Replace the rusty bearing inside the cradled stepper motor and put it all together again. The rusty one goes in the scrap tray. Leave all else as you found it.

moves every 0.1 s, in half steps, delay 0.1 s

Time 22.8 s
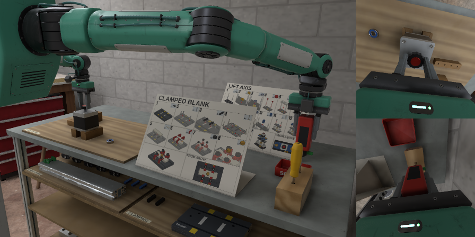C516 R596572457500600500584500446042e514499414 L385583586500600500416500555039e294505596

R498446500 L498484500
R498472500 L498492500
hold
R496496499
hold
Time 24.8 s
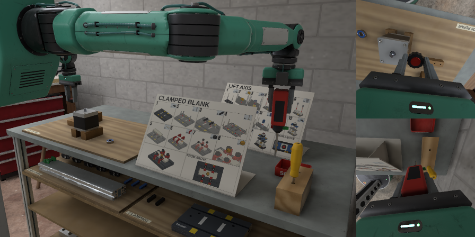C516 R567554458500600500595499470042e502501392 L360579595500600500416500555039e272502591

R393464507500472502500 L413542532
R393464507500472502500 L435570523e461522482
R393466509500472502500e470510468 L459592511e488534492
R391468516500470502500e475512473 L480604504e506542499
R392470522500468502500e482510482 L492606502e521548503
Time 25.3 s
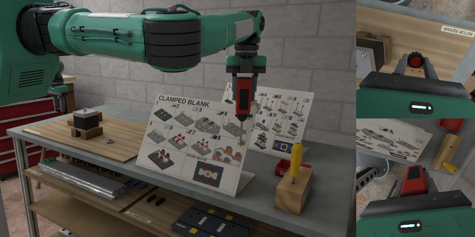C516 R539546461500600500600500495042e493504381 L349600599500600500416500555039e262509587

R394472530500468502500e492504492 L496598501e528546504
R396476538500468502500e500500500 L498590498
R398480547500468500500e513498513 L498568498
R402484555500466500500e524494525 L498544498
R405490562498466502500e537492537 L498522498
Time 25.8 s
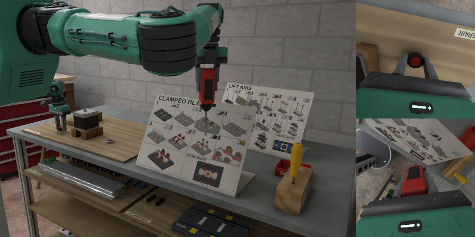C516 R516542471501600500598499522042e494505381 L349619599500600500416500555039e268518587

R408490567500466502500e544486552
R413494569500466502500e549486563
R413494570500468502500e553484574
R413494570500468502500
R411494571500466500500
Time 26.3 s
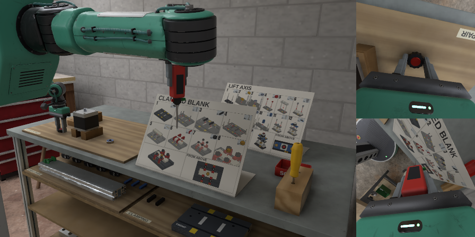C516 R491541491500600500585500552042e506501398 L349619599500600500416500555039e268519587

R411494571500466500500
R413494570500466502500
R413494570500466502500
R413494570500468502500
R412494573500466502500e529472639
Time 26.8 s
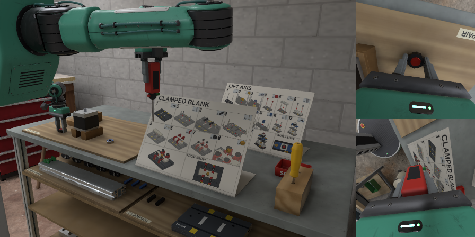C516 R471540507500600499568500574042e518494428 L349619599500600500416500555039e268519587

R411494571500466502500e517468642
R411494571500466500500
R413494570500468500500
R414492572502468500500
R413494570502468502500
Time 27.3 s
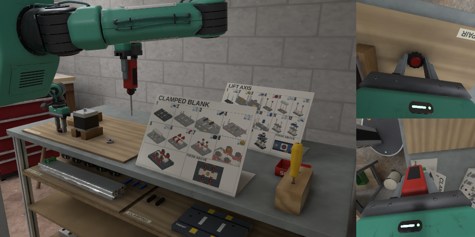C516 R446539528501600500540500592042e518488465 L349619599500600500416500555039e268519587

R413494570500466502500e464486635
R415494568500466502500e454484627
R415494568500468500500e451486620
R415494568502468500500e443488613
R415492570502468502500
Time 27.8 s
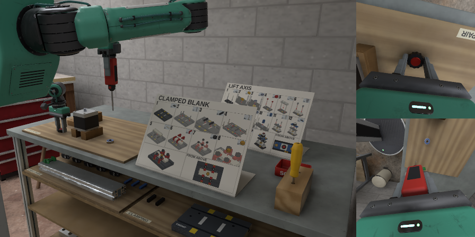C516 R425539544501600499514500599042e506484498 L349619599500600500416501555039e268519587

R415492570502466502500
R415494570500466500500 L498502498
R415496568500468500500
R415494570500468502500
R417494570502466502500e421498571
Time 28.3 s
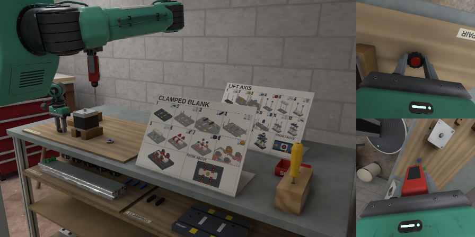C516 R402538563501600499483501599042e486484522 L349619599500600500416501555039e268519587

R421496567502468502500
R427502559502472500500
R450518542500480500500
R474534522500488500500
R493528508
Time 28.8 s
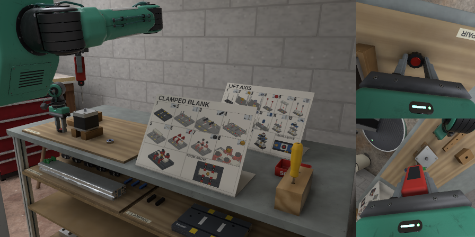C516 R386542576501600500462501593042e470486534 L349619600501600500416501555039e268519587

hold
hold
hold
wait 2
R503498497
R507498496
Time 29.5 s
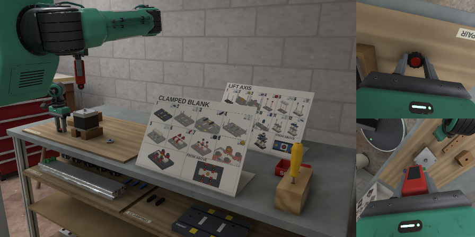C516 R386544576501600500462501592042e469487535 L349619600500600500416501555039e267519587

R507498496
R503498497
hold
hold
R502498498 L500502498500500500525
R502508500
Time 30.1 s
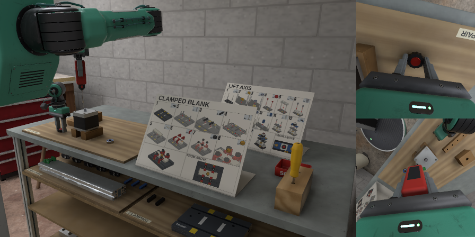C516 R387544576501600500462501592042e470487534 L349619600501600500416501555040e267519587

R504518499502500502500 L500496498
R502520498 L501470496
R503518495 L499444496
R501520496 L496420501
R501524496 L487406507
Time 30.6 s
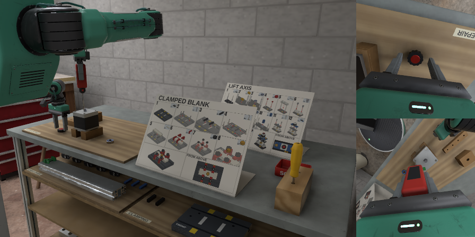C516 R387550577501600501462499592042e471491534 L348610600501600500416501555064e264514587

R499518496 L478402513
R500514498 L471404519
R500516498 L470408521
L470410521e466456485
L475424518
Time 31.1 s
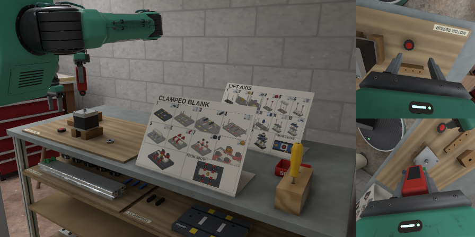C516 R387551577501600501462500592042e470491535 L341588604501600500417501555064e254503583

L482444512
R502516498500500502500 L491470506
hold
hold
hold
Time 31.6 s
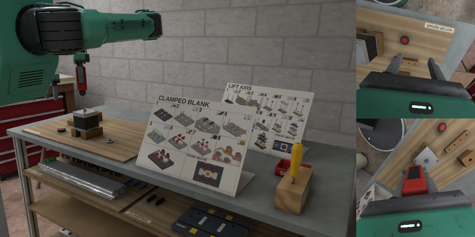C516 R387551577502600500462500592042e470491535 L338578606501600500417501555064e251499581

hold
hold
hold
L506498499
hold
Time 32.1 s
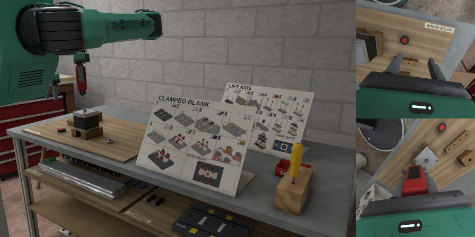C516 R387551577501600500462500592042e470491535 L338578606500600500417500555064e251499581

hold
hold
hold
R502520498
L502498500
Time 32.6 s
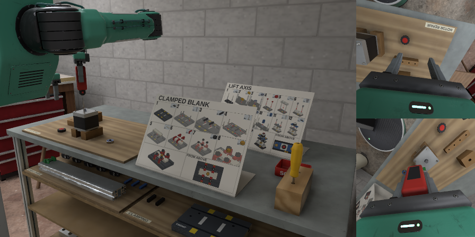C516 R387551577501600500462500592042e470491535 L338578606500600500417500555064e251499581

hold
hold
hold
hold
hold
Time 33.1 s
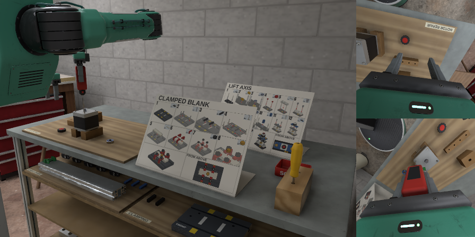C516 R387551577502600500462500592042e470491535 L338578606500600500417500555064e251499582

hold
hold
hold
hold
hold
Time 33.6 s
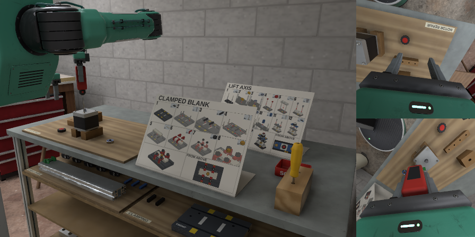C516 R387551577501600500462500592042e470491535 L338578606500600500417500555064e251499582

hold
hold
hold
R500494500
R493468504
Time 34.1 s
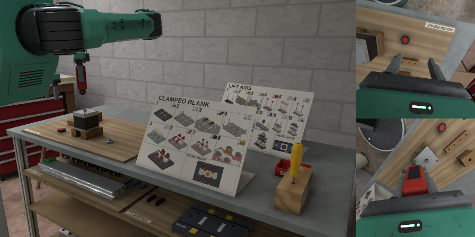C516 R387550577501600500462500592042e470491535 L338578606500600500417500555064e251499582

R466462522
R442476533
R432494536
R444502533
R469502519
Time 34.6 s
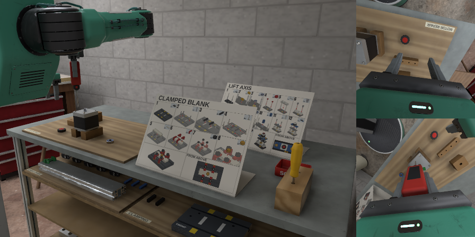C516 R375546584501600500462500592042e456489541 L338578607500600500417501555064e251499581

hold
hold
hold
R499496496
hold
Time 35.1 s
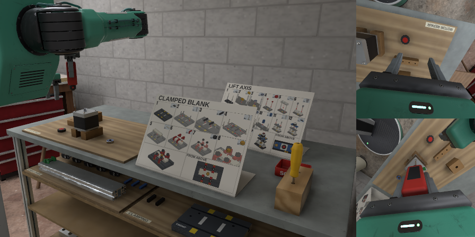C516 R373547586500600501462500592042e455489542 L339578606500600500417500555064e251499581

R498496498
R497496497
hold
hold
hold
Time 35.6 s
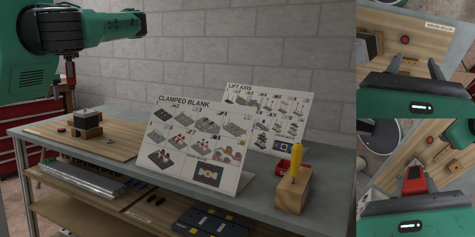C516 R372547586501600501462500592042e455489542 L338578607500600500417500555064e251499581

hold
R503500497
R508506498
R507510496
R503514497
R501520496
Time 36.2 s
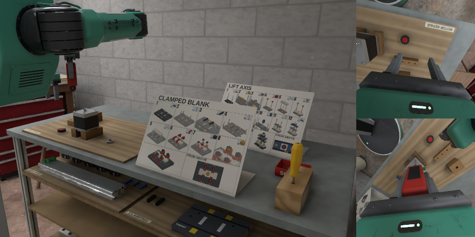C516 R373549586501600501462500592042e455491542 L338578607500600500417500555064e251499581

R501524496
R501518496
R502516498
hold
hold
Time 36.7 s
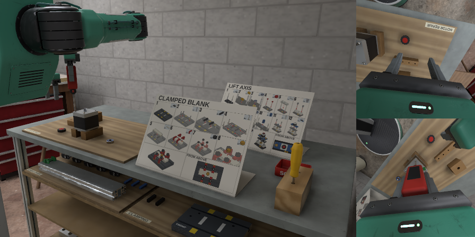C516 R373551586501600501462500592042e455492542 L338578606500600500417500555064e251499582

R502518500
hold
R502518498
hold
hold
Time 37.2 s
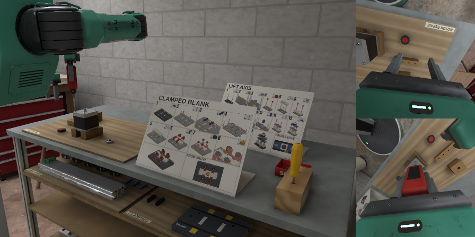C516 R373551586501600500462500593042e455492542 L338578606500600500417500555064e251499582

hold
hold
hold
hold
hold
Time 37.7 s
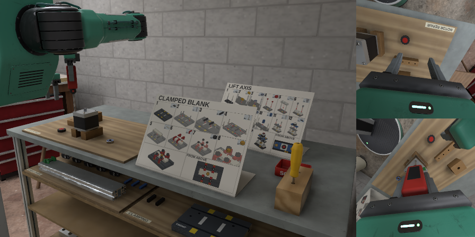C516 R373551586501600501462500592042e455492542 L338578606500600500417500555064e251499582

hold
hold
hold
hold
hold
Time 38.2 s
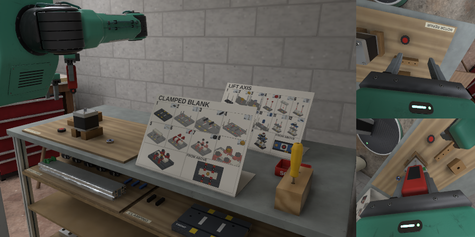C516 R373551586501600501462500592042e455492542 L338578606500600500417500555064e251499582

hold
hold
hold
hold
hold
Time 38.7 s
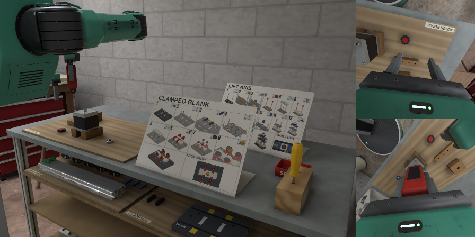C516 R373551586501600500462500592042e455492542 L338578606500600500417500555064e251499582

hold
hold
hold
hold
R504494501
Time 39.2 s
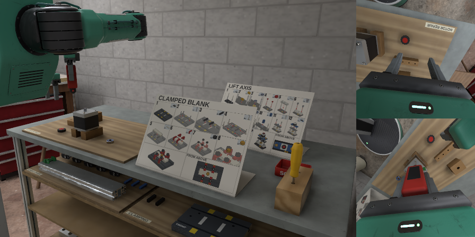C516 R373550586501600500462500593042e455492542 L338578606500600500417500555064e251499582

R508470508
R524464534
R538476553
R544492558
R538502551
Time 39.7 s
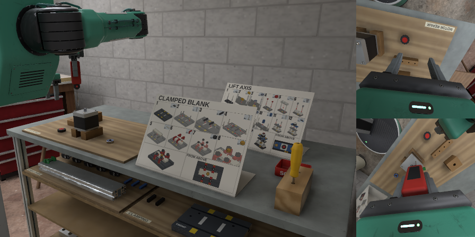C516 R378546595501600500462500592042e456490542 L338578607500600500417500555064e251499581

R523504530
hold
hold
hold
R501496496
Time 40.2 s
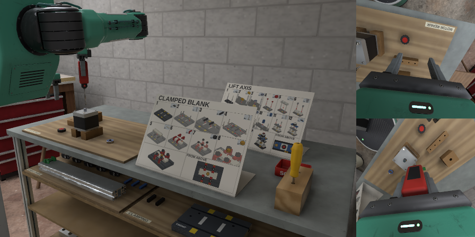C516 R382547601501600501462500592042e455491542 L338578607500600500417500555064e251499581

hold
R503498497
R505498497
hold
hold
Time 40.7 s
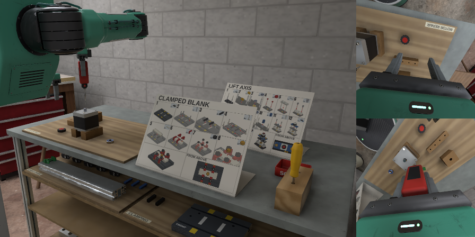C516 R382547601501600501462500592042e456491542 L338578607500600500417500555064e251499581

hold
R501506496
R501516494
R501524494500502500500
R501524496
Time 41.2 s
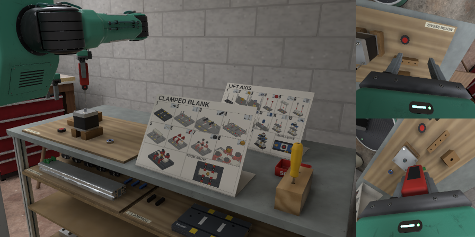C516 R382550600501600501462500593042e456493542 L338578607500600500417500555064e251499581

R501518496
R502516498
hold
hold
hold
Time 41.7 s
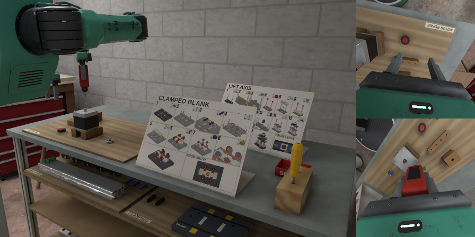C516 R382551600501600501463500593042e455493542 L338578606500600500417500555064e251499582

hold
hold
hold
hold
R503518497
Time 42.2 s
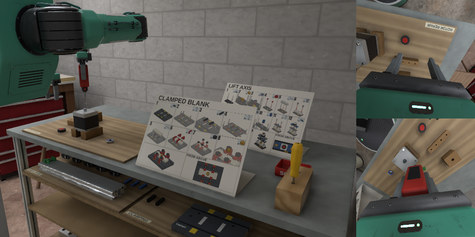C516 R382551600501600501463500593042e455493542 L338578606500600500417500555064e251499582

hold
hold
hold
hold
hold
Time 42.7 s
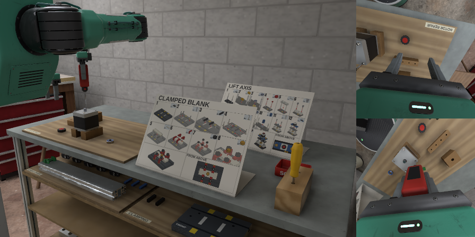C516 R382551600501600501463500593042e455493542 L338578606500600500417500555064e251499582

hold
hold
hold
hold
hold
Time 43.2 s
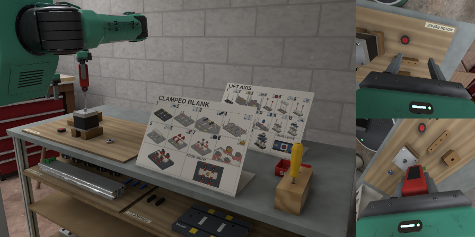C516 R382551600501600501463500593042e455493542 L338578606500600500417500555064e251499582

hold
hold
hold
hold
hold
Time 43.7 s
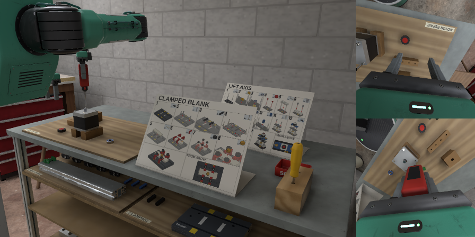C516 R382550600501600501463500593042e455493542 L338578606500600500417500555064e251499582

hold
hold
hold
R505494497
R512470491
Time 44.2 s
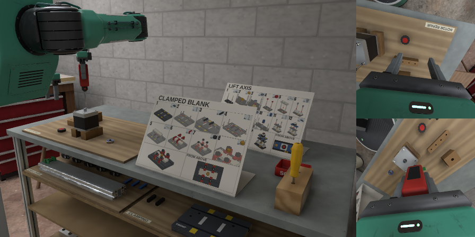C516 R382550600501600501463500593042e456493542 L338578606500600500417500555064e251499582

R539462473
R561474454e561478470
R568492448
R558500458
R534502476
